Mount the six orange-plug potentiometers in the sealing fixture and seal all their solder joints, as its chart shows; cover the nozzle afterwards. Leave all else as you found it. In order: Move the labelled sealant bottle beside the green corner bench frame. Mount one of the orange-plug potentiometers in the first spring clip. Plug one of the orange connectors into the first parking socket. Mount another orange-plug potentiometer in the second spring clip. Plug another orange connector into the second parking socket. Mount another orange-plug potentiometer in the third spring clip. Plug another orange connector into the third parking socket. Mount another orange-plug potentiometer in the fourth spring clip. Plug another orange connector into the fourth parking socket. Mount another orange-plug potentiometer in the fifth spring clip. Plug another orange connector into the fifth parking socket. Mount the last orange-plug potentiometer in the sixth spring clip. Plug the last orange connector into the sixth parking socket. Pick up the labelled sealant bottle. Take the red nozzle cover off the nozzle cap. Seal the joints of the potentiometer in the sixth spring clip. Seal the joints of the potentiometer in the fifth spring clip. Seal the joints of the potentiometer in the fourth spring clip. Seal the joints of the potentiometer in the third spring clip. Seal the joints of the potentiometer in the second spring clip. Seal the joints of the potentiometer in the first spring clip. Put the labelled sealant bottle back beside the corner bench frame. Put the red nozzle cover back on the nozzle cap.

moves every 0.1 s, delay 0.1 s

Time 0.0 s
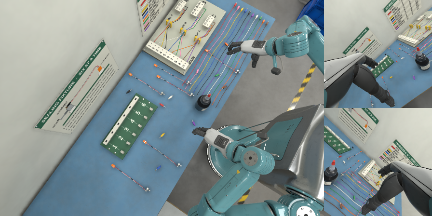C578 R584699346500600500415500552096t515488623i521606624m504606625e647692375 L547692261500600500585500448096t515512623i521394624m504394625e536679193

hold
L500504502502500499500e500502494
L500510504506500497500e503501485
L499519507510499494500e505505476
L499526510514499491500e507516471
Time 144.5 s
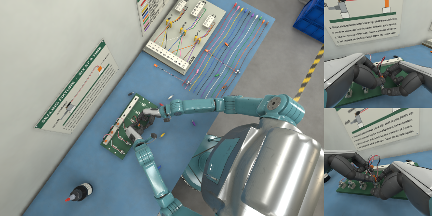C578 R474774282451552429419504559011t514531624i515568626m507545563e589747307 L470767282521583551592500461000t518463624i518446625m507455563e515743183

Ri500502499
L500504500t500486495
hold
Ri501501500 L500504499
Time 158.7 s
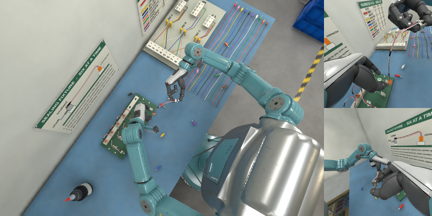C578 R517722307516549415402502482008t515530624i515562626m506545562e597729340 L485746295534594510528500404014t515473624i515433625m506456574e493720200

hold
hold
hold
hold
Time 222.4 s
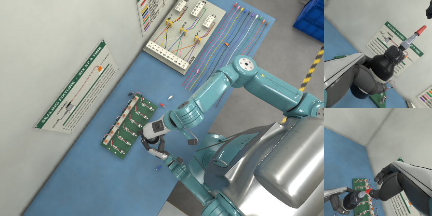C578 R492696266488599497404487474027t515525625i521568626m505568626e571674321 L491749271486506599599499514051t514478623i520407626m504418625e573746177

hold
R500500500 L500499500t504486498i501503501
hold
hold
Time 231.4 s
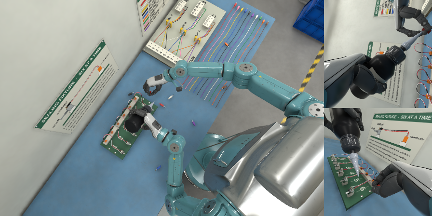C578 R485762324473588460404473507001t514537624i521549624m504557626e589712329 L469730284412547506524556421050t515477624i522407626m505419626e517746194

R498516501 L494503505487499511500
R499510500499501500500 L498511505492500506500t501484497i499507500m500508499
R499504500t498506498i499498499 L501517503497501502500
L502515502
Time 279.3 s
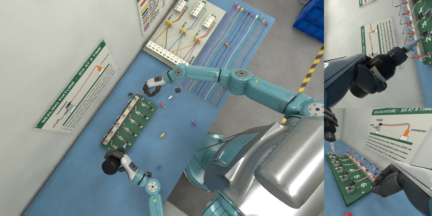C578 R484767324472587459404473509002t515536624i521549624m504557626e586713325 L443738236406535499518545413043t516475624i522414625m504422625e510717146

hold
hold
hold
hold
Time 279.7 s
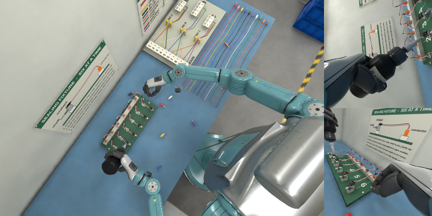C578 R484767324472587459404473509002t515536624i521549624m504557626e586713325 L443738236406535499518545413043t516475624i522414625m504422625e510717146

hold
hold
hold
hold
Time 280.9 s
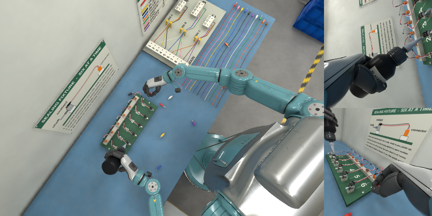C578 R484767324472587459404473509002t515536624i521549624m504557626e586713325 L443738236406535499518545413043t516475624i522414625m504422625e510717146

Rm500496499 L501499501
hold
L502499502
L502499502
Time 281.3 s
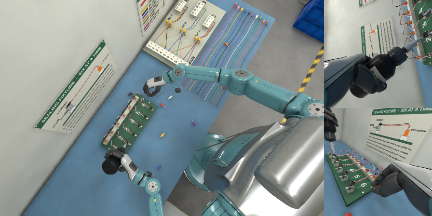C578 R484767324472587459404473509002t515536624i521549624m504557626e586713325 L443738236406535499518545413043t516475624i522414625m504422625e510717146

L502499502
hold
hold
hold
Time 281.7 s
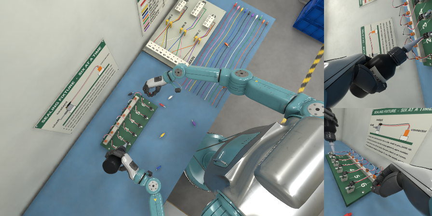C578 R484767324472587459404473509002t515536624i521549624m504557626e586713325 L443738237406535499518545413043t516475624i522414625m504422625e510717146

Rt500505499m500495498
hold
hold
hold
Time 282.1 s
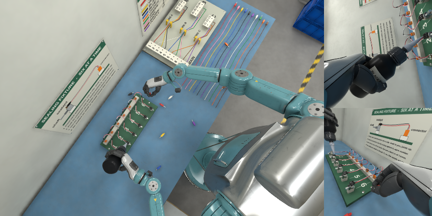C578 R484767324472587459404473509001t515537625i521549624m504557626e586713325 L443738237406535499518545413043t516475624i522414625m504422625e510717146

hold
hold
L499497499
L498495497
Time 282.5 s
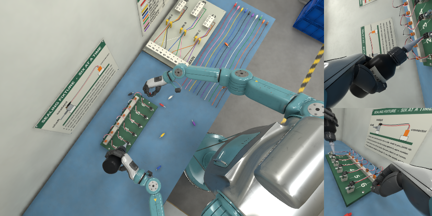C578 R484767324472587459404473509001t515537625i521549624m504557626e586713325 L443738237406535499518545413043t516475624i522414625m504422625e510717146

L496494493
L494495489e496485492
L491496486
L490498484
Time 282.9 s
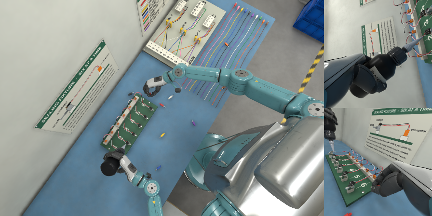C578 R484767324472587458404473509001t515537625i521549624m504557626e586714325 L441736234406535499518545413043t516475624i522414625m504422625e509712143

L490500484
L491503485
L493504489
L496504494
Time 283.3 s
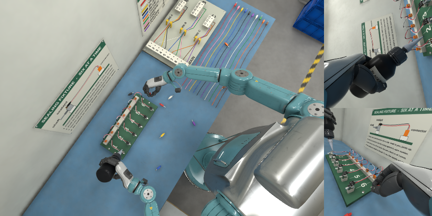C578 R484767324472587459404473509001t515537625i521549624m504557626e586714325 L437737227406535499518545413043t516475624i522414625m504422625e512710140

L499502498
L500501500
hold
Rt499505498
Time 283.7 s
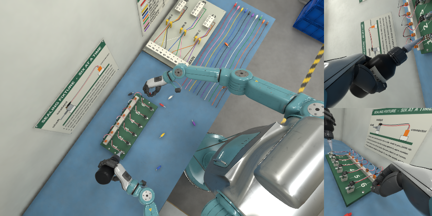C578 R484767324472587459404473509001t515537625i521549624m504557626e586714325 L436738226406535499518545413043t516475624i522414625m504422625e512710140

hold
hold
hold
L501500500
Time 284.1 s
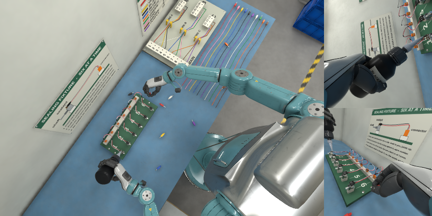C578 R484767324472587459404473509001t515537624i521549624m504557626e586714325 L436738226406535499518545413043t516475624i522414625m504422625e512710140

hold
hold
hold
hold
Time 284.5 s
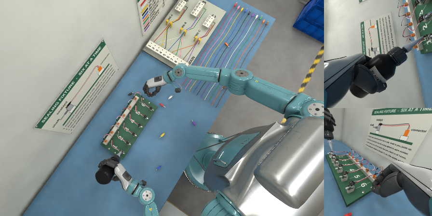C578 R484767324472587459404473509001t515537624i521549624m504557626e586714325 L437739226406535499518545413043t516475624i522414625m504422625e512710140

hold
hold
Rt498505499m501494498
hold
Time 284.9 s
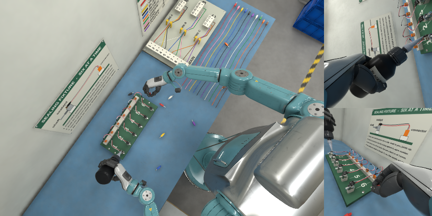C578 R484767324472587459404473509001t515537624i521549624m504557626e586714325 L437738226406535499518545413043t516475624i522414625m504422625e512711140

hold
hold
L500499499
L499499498
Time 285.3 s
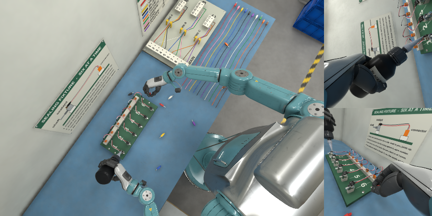C578 R484767324472587459404473509001t515536625i521549624m504557627e586714325 L437738226406535499518545413043t516475624i522414625m504422625e512710140

L499499497
L499499497
Rt499507498i500499500m500494497
hold
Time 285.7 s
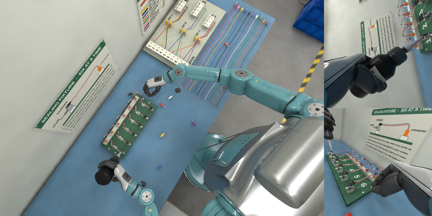C578 R484767324472587459404473509001t515536625i521549624m504557627e586714325 L436738225406535499518545413043t516475624i522414625m504422625e513710140

hold
hold
hold
hold
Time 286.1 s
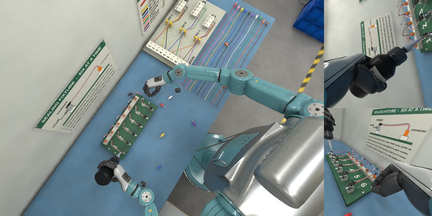C578 R484767324472587459404473509001t515536625i521549624m504556627e586714325 L436738225406535499518545413043t516475624i522414625m504422625e513710140

hold
hold
hold
hold
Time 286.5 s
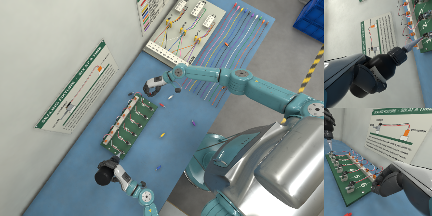C578 R484767324472587459404473509001t515536625i521549624m504556627e586714325 L436738225406535499518545413043t516475624i522414625m504422625e513710140

hold
hold
hold
hold
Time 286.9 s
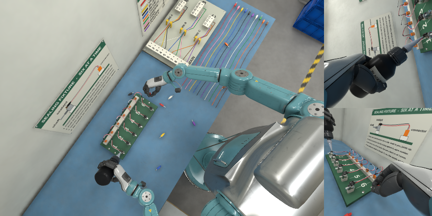C578 R484767324472587459404473509001t515536625i521549624m504556627e586714325 L436738225406535499518545413043t516475624i522414625m504422625e513710140

hold
hold
hold
hold
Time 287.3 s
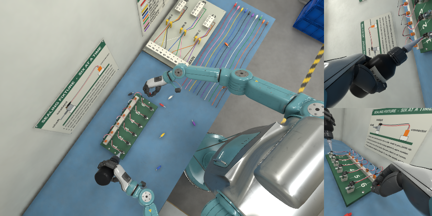C578 R484767324472587459404473509001t515536625i521549624m504556627e586714325 L436738225406535499518545413043t516475624i522414625m504422625e513710140

hold
hold
hold
hold
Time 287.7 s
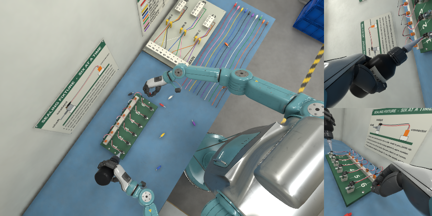C578 R484767324472587459404473509001t515536625i521549624m504556627e586714325 L436738225406535499518545413043t516475624i522414625m504422625e513710140

hold
hold
hold
hold
